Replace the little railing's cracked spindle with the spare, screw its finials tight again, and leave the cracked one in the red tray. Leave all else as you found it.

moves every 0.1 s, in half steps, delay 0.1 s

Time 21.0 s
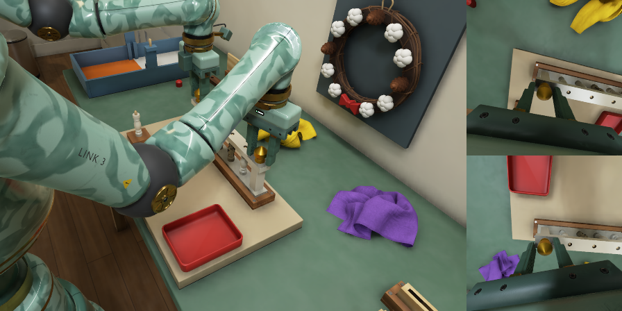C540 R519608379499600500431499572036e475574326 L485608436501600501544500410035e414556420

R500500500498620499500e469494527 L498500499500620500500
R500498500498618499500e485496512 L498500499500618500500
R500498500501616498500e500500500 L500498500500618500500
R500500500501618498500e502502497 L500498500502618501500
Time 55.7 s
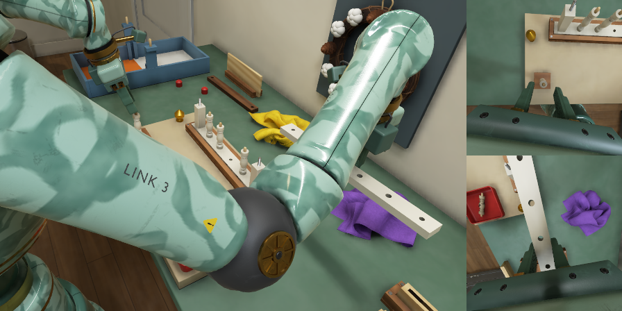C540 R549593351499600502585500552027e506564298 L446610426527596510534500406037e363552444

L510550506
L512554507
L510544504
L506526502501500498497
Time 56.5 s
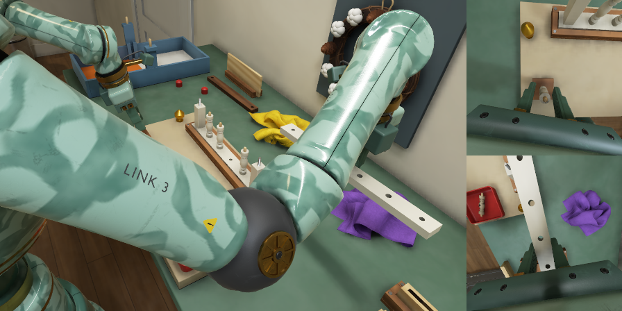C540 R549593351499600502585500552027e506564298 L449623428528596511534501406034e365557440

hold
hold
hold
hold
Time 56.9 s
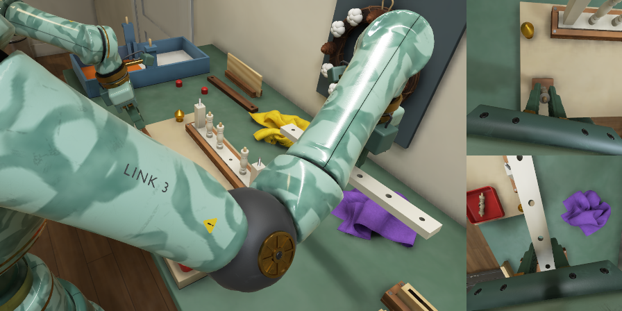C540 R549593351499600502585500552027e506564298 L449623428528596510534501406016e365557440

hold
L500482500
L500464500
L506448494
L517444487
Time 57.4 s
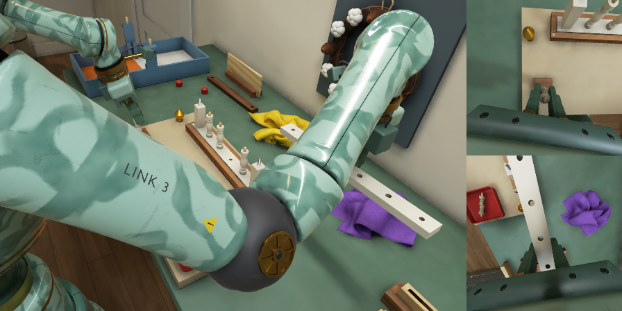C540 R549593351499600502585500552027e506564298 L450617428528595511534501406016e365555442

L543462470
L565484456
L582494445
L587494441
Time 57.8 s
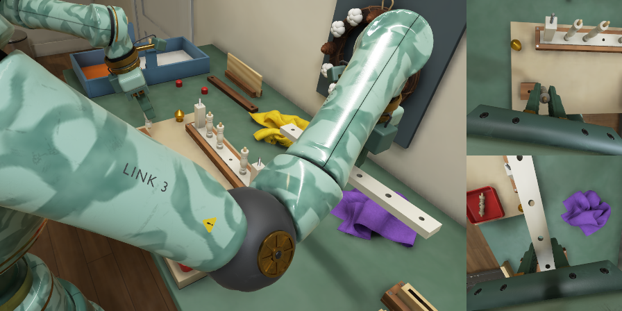C540 R549593351499600502585500552027e506564298 L462612419527596510534501406016e380557439

L588494440
L589494441
L591494442
L594494448
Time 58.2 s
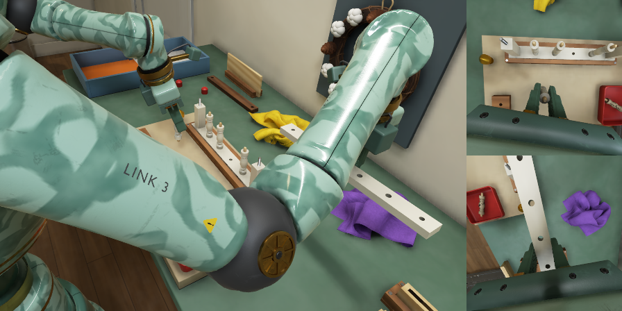C540 R549593351499600502585500552027e506564298 L480611408527596511534501406016e396558432

L599498468
L599502489
L588506503
L567512509
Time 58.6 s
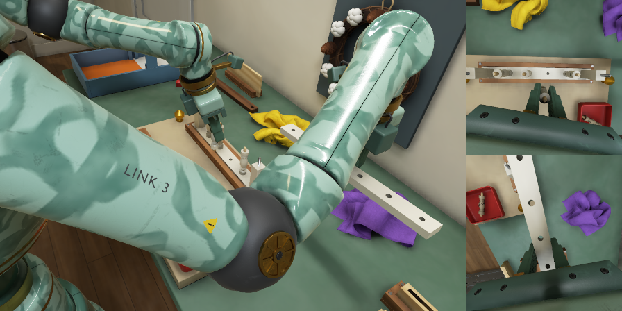C540 R549593351499600502585500552027e506564298 L503611402527596510534501406016e418555417

L537518509
L513520506
L501514503
L499504502
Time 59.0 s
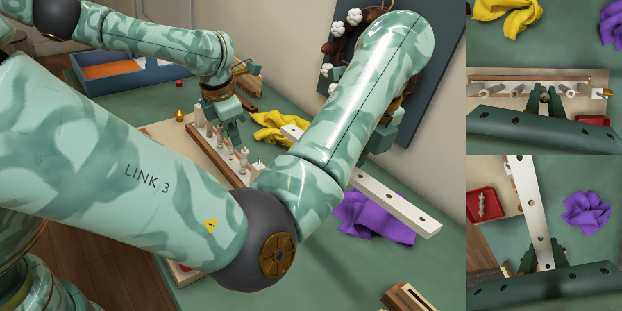C540 R549593351499600502585500552027e506564298 L508615403528596511534501406016e422554413

hold
hold
hold
L497504501
L497510501
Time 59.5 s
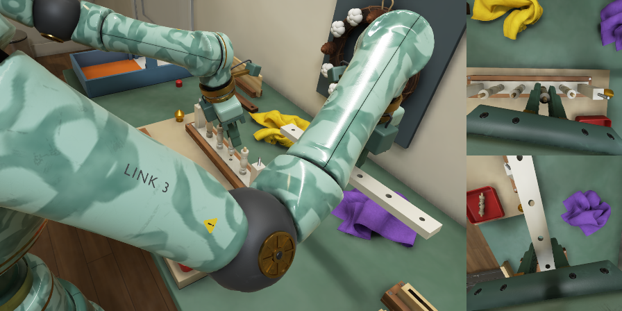C540 R549593351499600502585500552027e506564298 L508615403528596511534501406016e422554413

L498512499
L499508497
L498508499
L497510501
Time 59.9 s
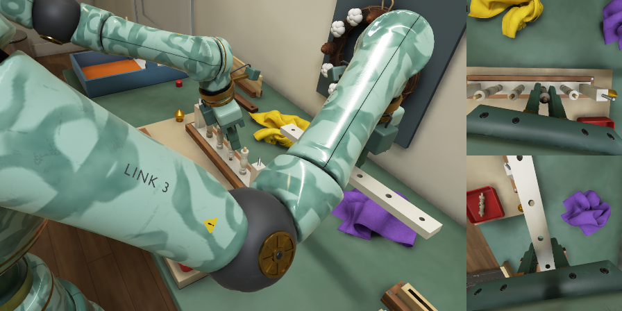C540 R549593351499600502585500552027e506564298 L507618403528596511534501406016e422555412

L500510500
L500508500
L500508500
L500506500
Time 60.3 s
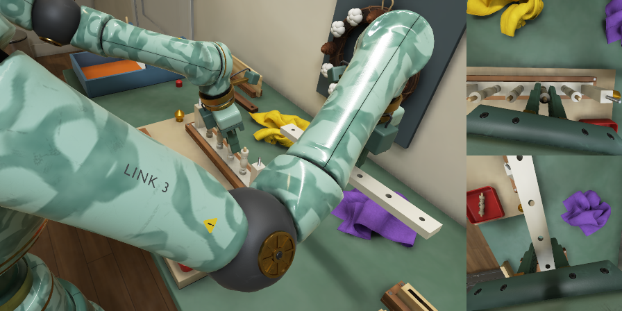C540 R549593351499600502585500552027e506564298 L508620403528596511534501406016e422555411

hold
hold
hold
L497500501500500500520
hold
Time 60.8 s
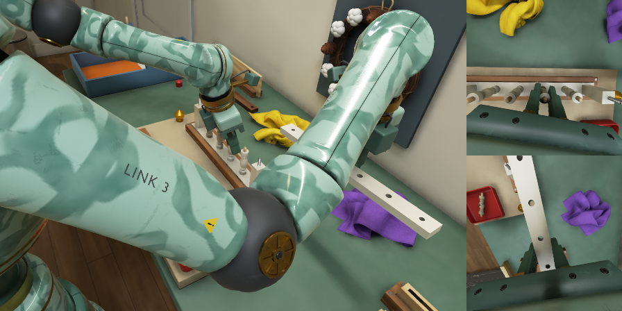C540 R549593351499600502585500552027e506564298 L508620403528596511534501406016e422555411

hold
hold
L497490498
L493476496
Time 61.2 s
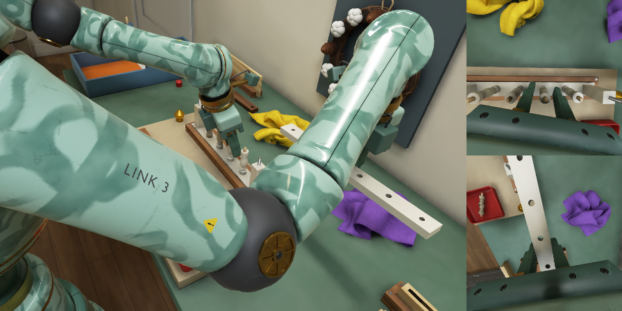C540 R549593351499600502585500552027e506564298 L507620403528596511534501406036e422555411

L482460495501500498500e481496533
L464444494502500494500
L442442494504500490500
L427452496504500486500
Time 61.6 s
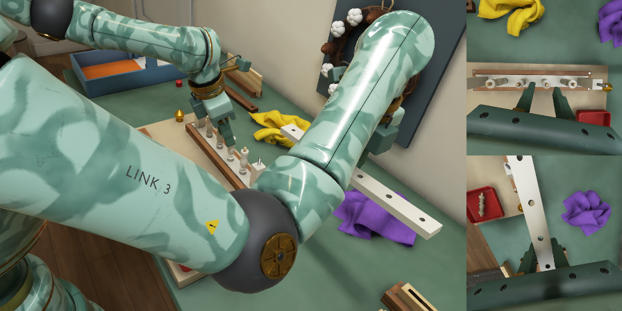C540 R549593351499600502585500552027e506564298 L500609402532594512534501406036e415556421

R491498506 L421466502507500481500
R480500520 L426480512508500476500
R464502541502500501500 L437488517508500476500
R449506562e485506535 L452492520508500479500
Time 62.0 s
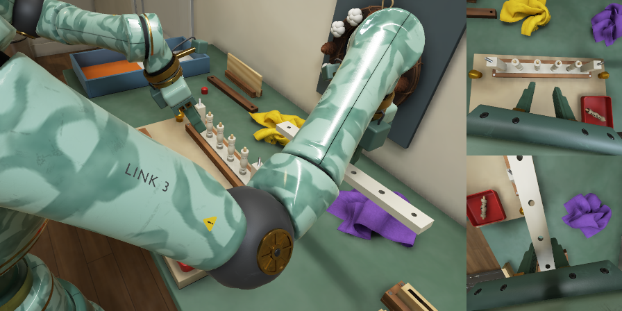C540 R545594355498600502585500552027e505565301 L485604404547587517534500406036e396560431

R439506575503500502500 L467496515507500485500
R434506579 L480498509504500490500
R434506579505500503500 L490498505502500494500
R434506579
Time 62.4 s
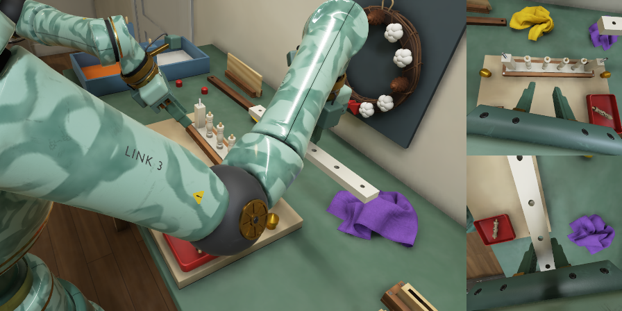C540 R531595372497600504585501552027e499567312 L480603407554582520534500406036e388561433

R434506579503500502500
R434506579503500502500e457502560
R435508577503500502500e454498558
R435512577503500502500e445496560
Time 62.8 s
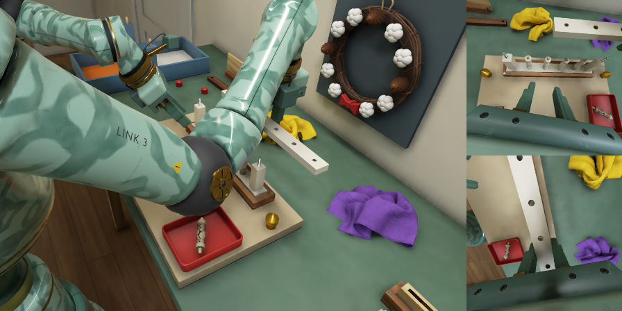C540 R519597387495600506585501552027e492567322 L480603407554582520534500406036e388561433

R437516578e439494563
R440522576503500499500e437490559 L498500499
R451530563e444490547
R465538544
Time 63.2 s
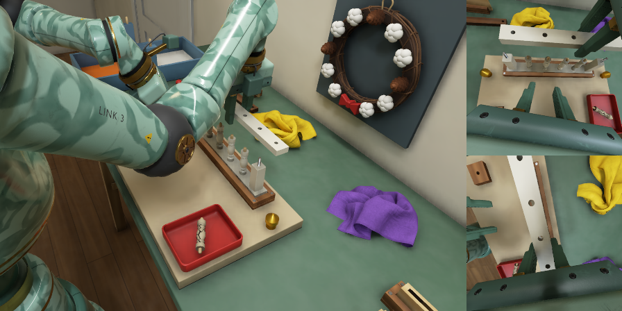C540 R505602405494600507585501552027e477565338 L480603407554582520534500406036e388561433

R480540525
R492530509
R497518501
hold
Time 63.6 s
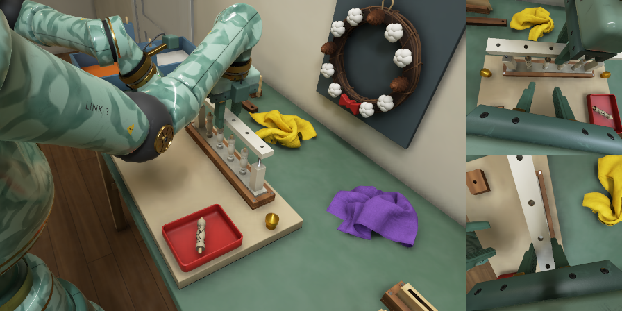C540 R502609409494600507585501552027e472564341 L480603407554582520534500406036e388561433

hold
R500500500
hold
hold
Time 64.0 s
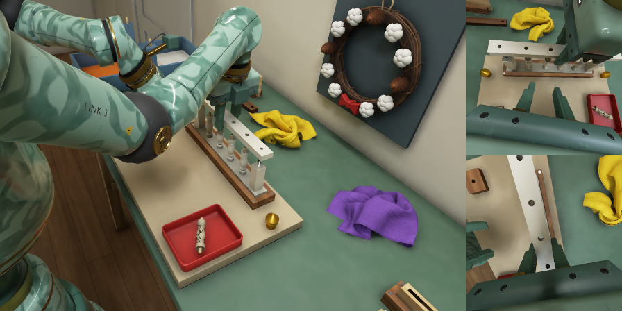C540 R502609409494600508585501552027e472565341 L480603407554582520534500406036e388561433

R499502497
R499506494
hold
hold
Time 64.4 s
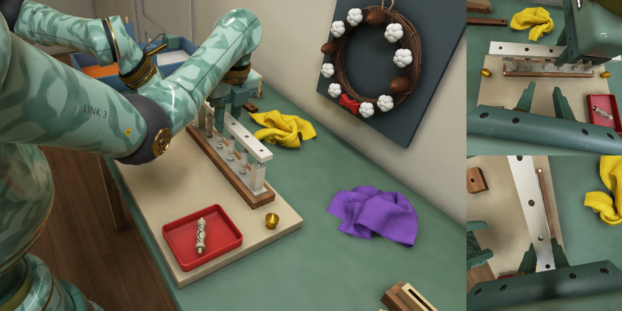C540 R502610408494600508585501552027e471565341 L480603407554582520534500406036e388561433

R498500499
hold
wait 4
R499500502
R499506502
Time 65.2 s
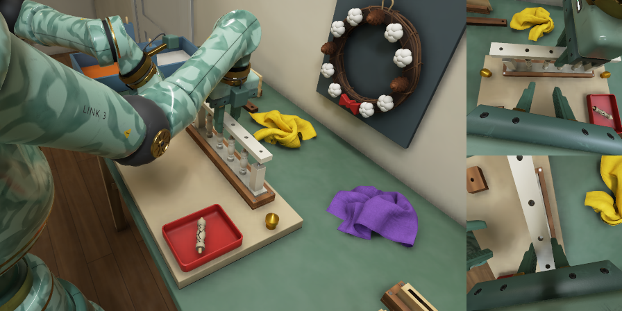C540 R501611408494600508585501552027e471565340 L480603407554582520534500406036e388561433

R498510499
R499510497500502500500
R500510500
R500508500
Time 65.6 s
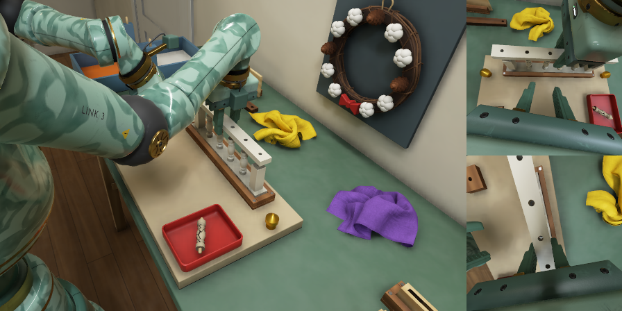C540 R501613408494600508586501552027e470566341 L480603407554582520534500406036e388561433

R500508500
R500508500
R500508500
R499510497
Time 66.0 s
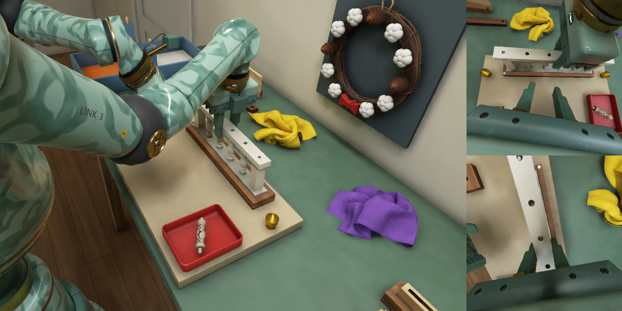C540 R501615408494600508585501552027e470566341 L480603407554582520534500406036e388561433

R499510497
R500506500e506502494
R500504500e509500494
Re505500496
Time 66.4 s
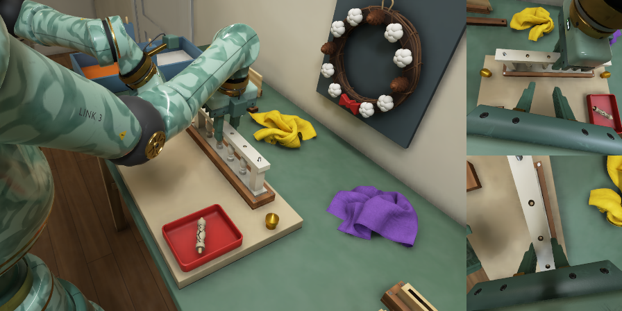C540 R501617408495600508586501552027e470566341 L480603407554582520534500406036e388561433

hold
hold
hold
R500500500
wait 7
R500500500500500500522
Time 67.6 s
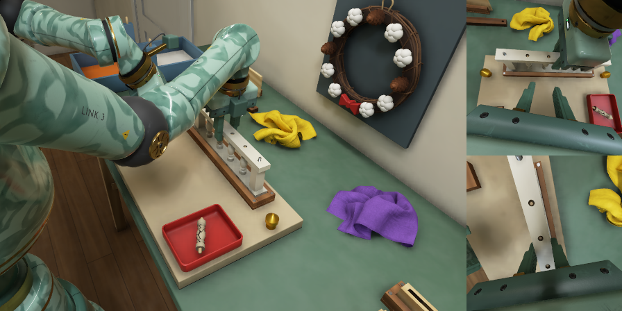C540 R501617408495600508586501552027e471566340 L480603407554582520534500406036e388561433

hold
hold
hold
R498494499 L499498502499502502500
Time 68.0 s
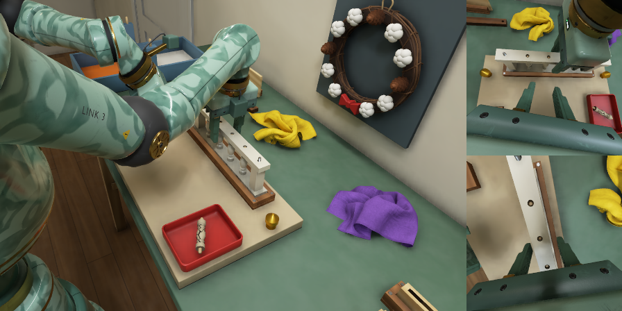C540 R501617408494600508586501552049e471566340 L480603407554582520534500406036e388561433

R499484497 L496496510498510506500
R502470494 L492496521498520511500
R507450485 L486492534495534518500
R514440471 L482490543496544526500
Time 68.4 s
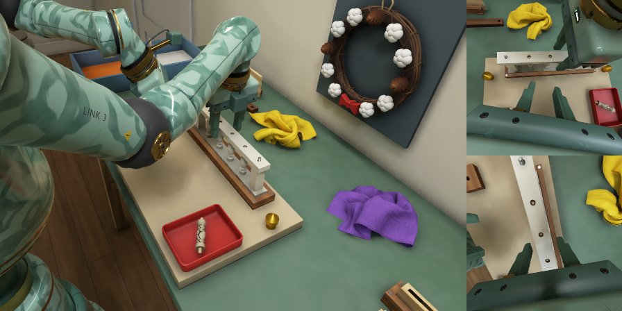C540 R502610407495600508586500552049e472566339 L478603411549586510519501402036e387556438

R525454449 L481486549498548529500
R534474431500500500500e546524442 L480486551501550529500
R537484422e551524430 L480486551502550527500
R539488416 L479488553505550527500
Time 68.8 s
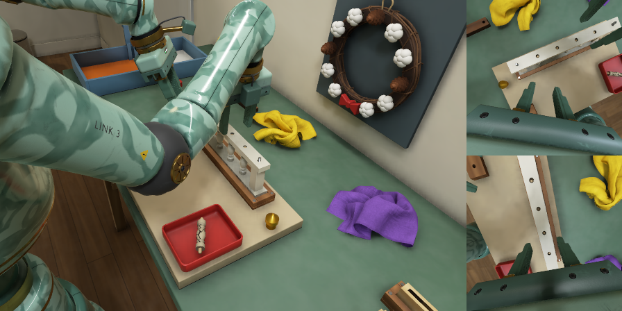C540 R508603396495600508586500551049e479570332 L474600421533594497487501401036e387547444

R540492414497498501500 L481490557507550526500
R540496414496498500500 L484496559509552523500
R543502413492500497500 L492502561512552519500
R543506413490500496500 L497508564511554516500
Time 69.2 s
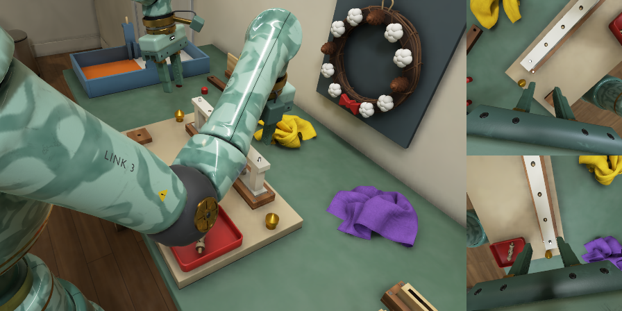C540 R516601378496600507585500552049e488573316 L471599433514599493451501413036e391540446

R541518417490500496500 L501512569510556514500
R535532425493500496500e506510445 L502522568512552510506
R522552450495500497500 L505548555512544507500
R510566476497500498500 L506572539510534504506
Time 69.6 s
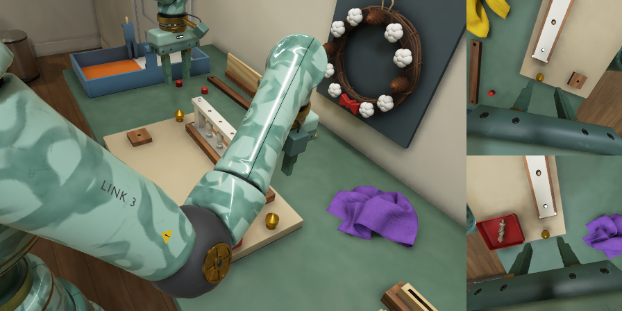C540 R525607362499600501585500552049e492575302 L471603448502600498421500438042e397539444

R503566492 L503578521504518500500
R500554500 L501570506
R499536502 L501550498503500499500
R497520501 L499530497
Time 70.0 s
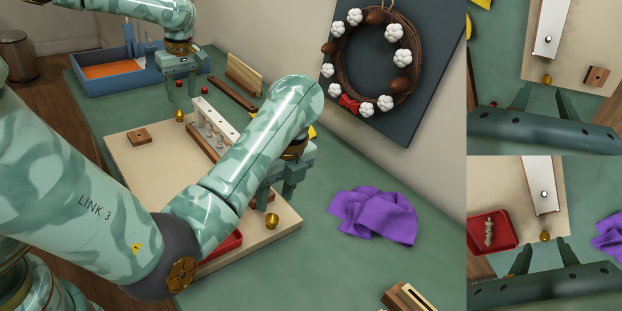C540 R525621360499600500585500552049e482580304 L472619452500600500415500448048e403546437

R497508501 L501512498
hold
hold
R501500498 L498502499
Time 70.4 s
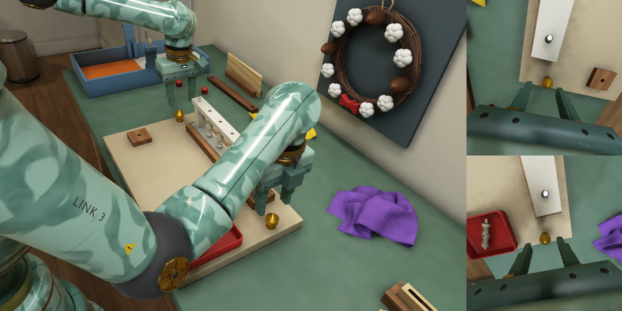C540 R525622360500600500585500552049e481581304 L472621452500600501415501448048e403547437

R503510495 L495514497
R504524493500502500500e496502500 L494528494
R504534493 L494542494
R504538493498502499500 L495548497
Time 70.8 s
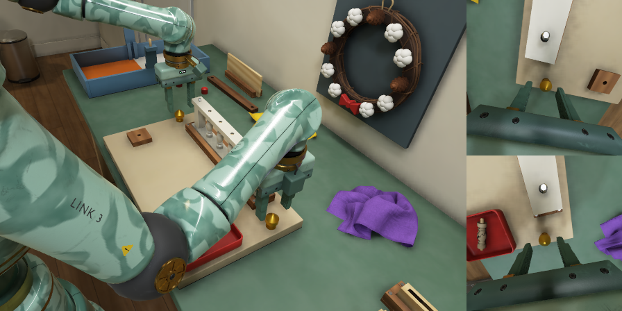C540 R526625359500600500586500551049e480581304 L471626451500600501415501448048e403548436

R499530497 L497538498
R498518499 L498524499500500500500
hold
R500502500
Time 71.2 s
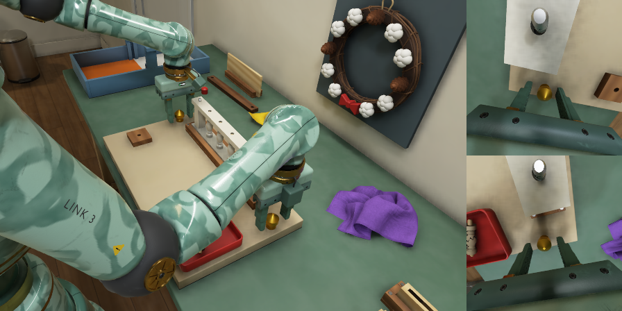C540 R526631358500600499586501551049e478582306 L471633450500600500415500448048e405552432

hold
R500498500500500500465 L499500502500500500467
hold
hold
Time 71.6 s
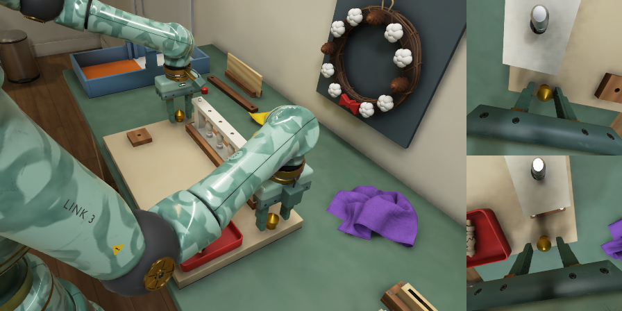C540 R526631358500600499586501551026e478582306 L470633451500600500415500448026e406552432

hold
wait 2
R498478499500498500500 L498484499
R498454499500490500500 L498468499500496500500
R500426500500462500500 L500444500500484500500
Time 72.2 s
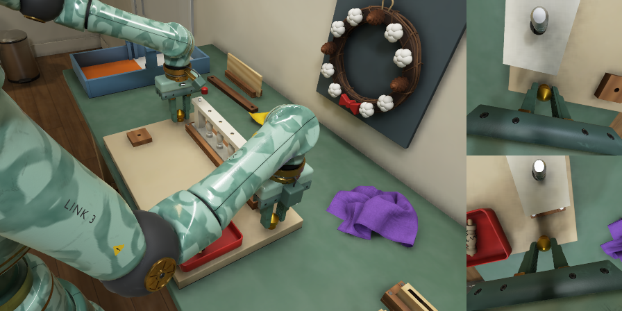C540 R526628359500600499585500552025e479581304 L470631451500600501415500448026e404551434

R499408502501428503500e582468460 L501424498500466500500
R498414503501404503500e585458463 L502414497499444502500
R496430507499392502500e568458479 L503418495499426502500
R493450515499388502500e546468498 L508436491499414502500
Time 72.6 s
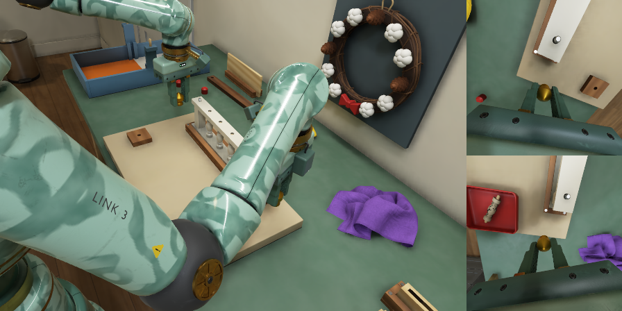C540 R526612359500600500553500585025e492576298 L471617450500600501430501429026e401546439

R492466521501388503500e530478509 L514456485499410502500
R493474522501388503500e519482514 L518466483500408500500
R493474522502388501500e516482515 L519470481500408500500
R492474521502388501500e516484515 L520472480500408500500
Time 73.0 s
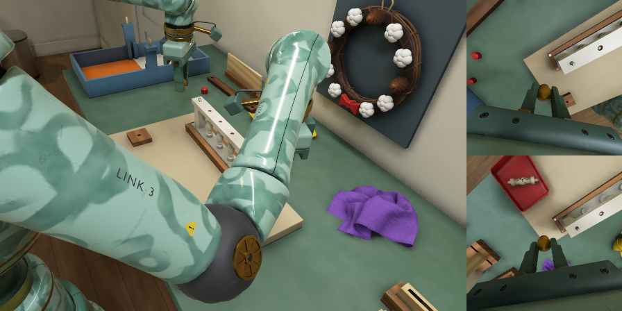C540 R525603364499600499463500593025e500569300 L474606447500600501497501400026e403540441

R491474522500388500500e515484517 L520472480500408500500
R491474522500388500500e515482517 L519472481500408500500
R492474521502388501500e515480517 L518472483500408500500
R492474521502388501500e513482517 L519472481500408500500
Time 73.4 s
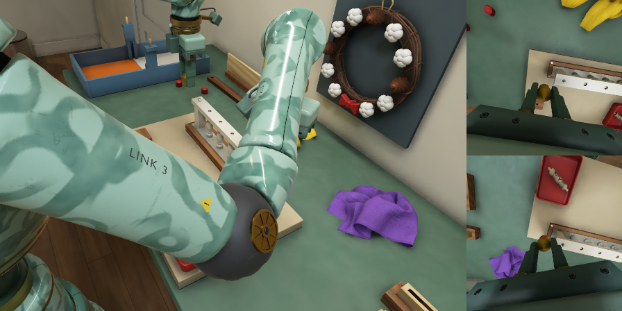C540 R523598369500600499406500533025e504565304 L479600443500600501562501421026e407535440

R492476524502388501500e512482519 L519474481500408500500
R491482525502390501500e507486523 L521484478500412500500
R490490527500394500500e497492527 L521492478500418500500
R490498527500406500500e492498528 L519500477500430500500
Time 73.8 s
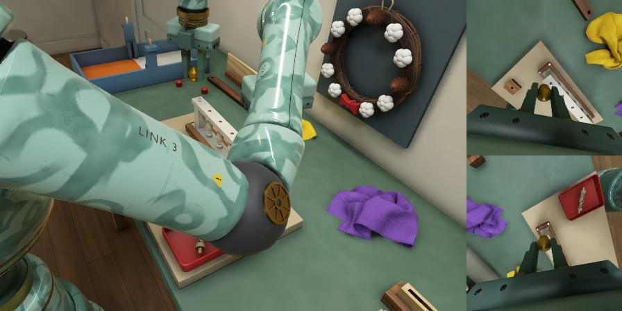C540 R521594374499600500412499453025e505562309 L483596439499600500597501477026e412532438

R490504524500422500500e488502523 L516504482501446498500
R492510516502448501500e488508516 L507510488501468498500
R496514507500472500500e487510509 L503512495500484500500
R496510502
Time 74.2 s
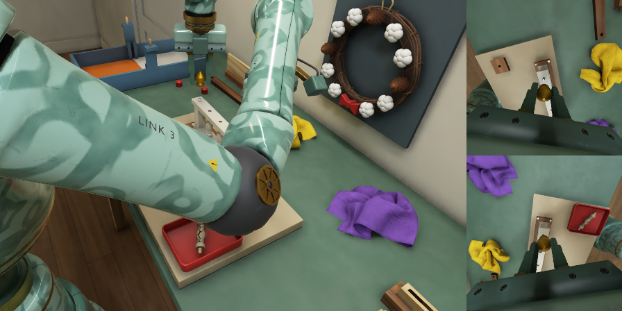C540 R520595379499600500445499416025e503563313 L486597436500600501599500511026e415532436

L501502498
L498500499
hold
hold
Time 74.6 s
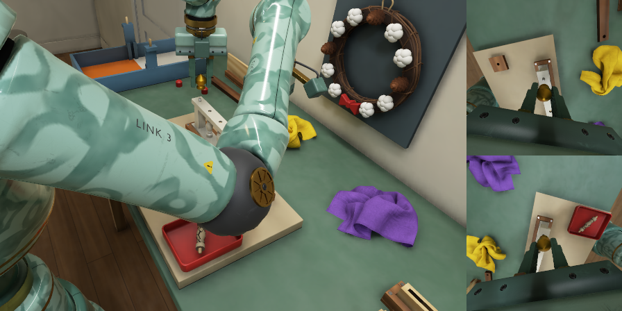C540 R519596379499600499447499415025e502564313 L486598435499600500599501512026e415532436

hold
R499498497500498500500
hold
hold
hold
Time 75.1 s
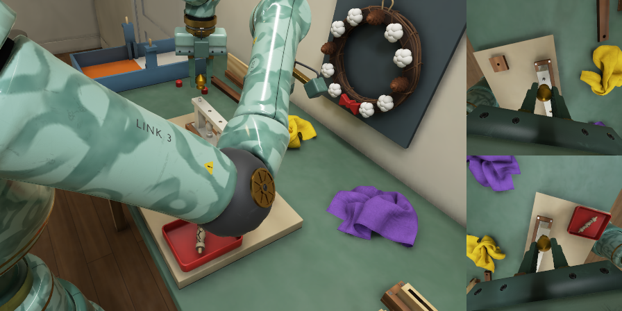C540 R519596379499600499448499414025e502564313 L486598436499600500599501512026e415532436

R498518506 L497510501499498497500
R496536510501500498500 L496524502
R496538507e462528512 L496530502
R500532500 L498530503
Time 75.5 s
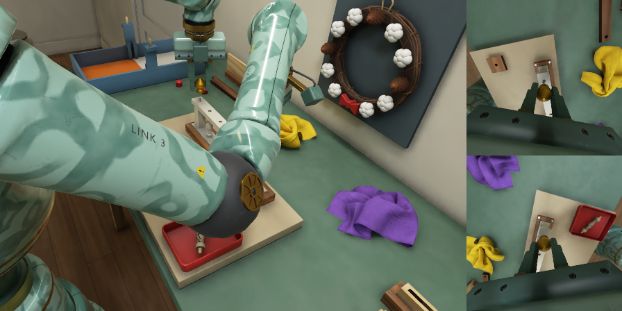C540 R519602380500600500448499415025e497567314 L486603436500600500599500513026e414535435

R502522497 L499520502
R502512497 L499512502
R502516497 L499510502
R501520498 L500510500
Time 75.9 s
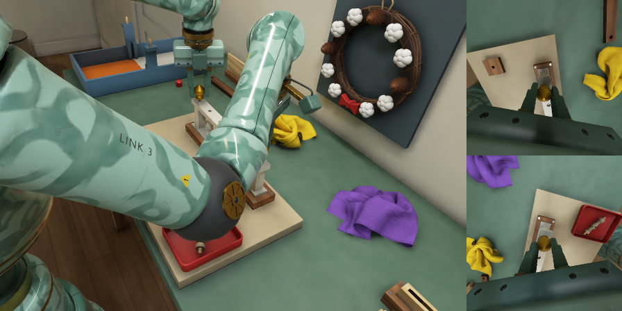C540 R519604380500600500448500414025e495569315 L485606436501600500599499513026e414536434

R501522498 L503508499
R501524498 L501508498
hold
hold
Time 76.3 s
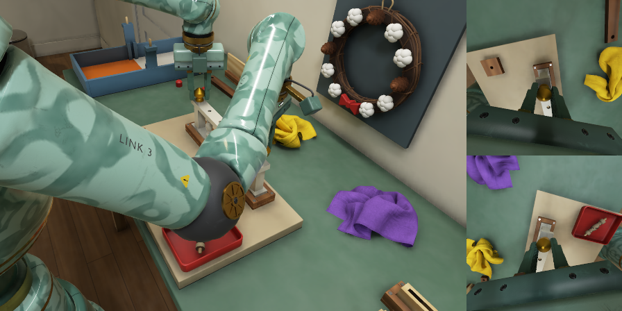C540 R520605380501600500448500415025e495569315 L485607436500600500599500513026e414537434

hold
R497508501 L501500498
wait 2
L500502500
L500504500
hold
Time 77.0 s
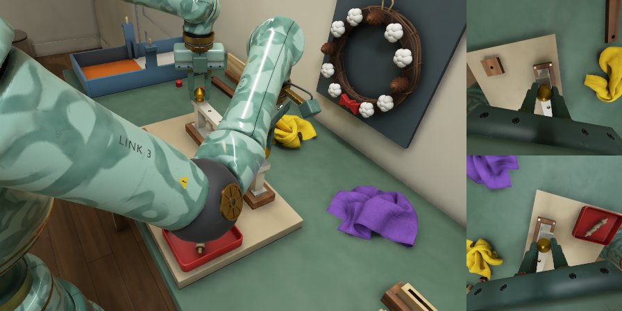C540 R520606380501600500448500415025e495569315 L485607436500600500599500513026e415537434

hold
R497508501502546501500 L501504498501548498500
R497508501502594501500 L501504498501594498500e499502502
R497508501502612501500 L500504500500610500500
R498508503502614501500 L500504500500612500500
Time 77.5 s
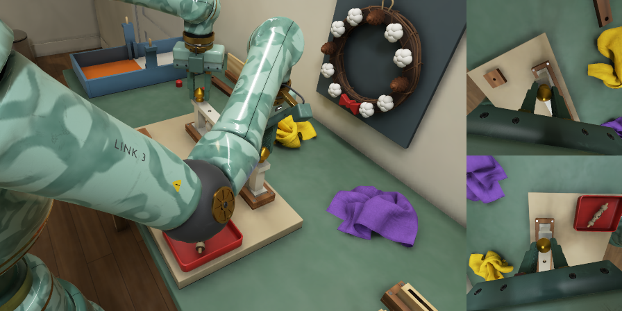C540 R519606380501600500423500436025e492571316 L485607436500600501598500480026e415537434

R498506503502616501500 L498504499500614500500
R499506502503616499500 L498504499500614500500
R501506503501614498500 L498504499500614500500
R501506503501614498500 L497504501500614500500
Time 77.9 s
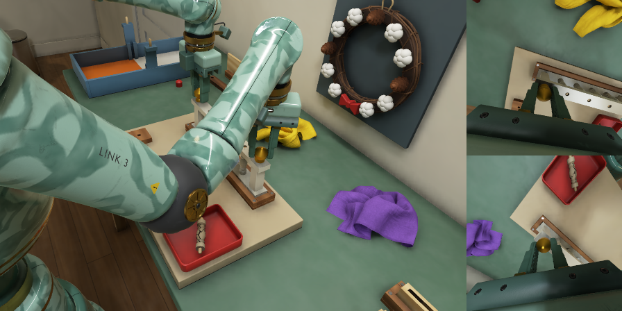C540 R519606379500600500404500527025e481574323 L486607436500600501541500409026e415539433

R502506501501614498500 L497504501500614500500
R502506501501616498500e456500529 L496504502500614500500
R502506501501616498500 L496504502500614500500
R502504501501614498500 L496504502500612500500e496500502
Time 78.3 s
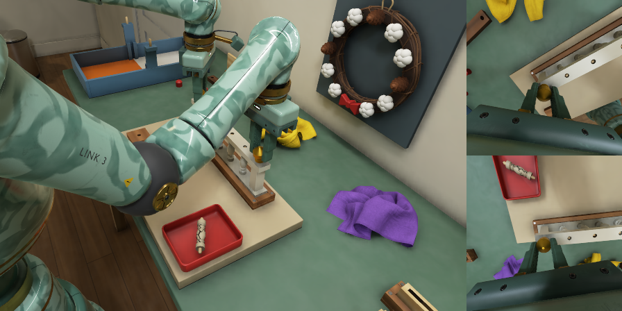C540 R519606379500600500457500590025e473573329 L486607436501600500459500409026e414541432

R502504501501616498500e478498517 L497504505502614501500
R502504501501616498500e492500505 L497504505502614501500
R502504501500614500500e497500501 L497504505503612499500
R502504501500614500500e501502498 L498504506503612499500
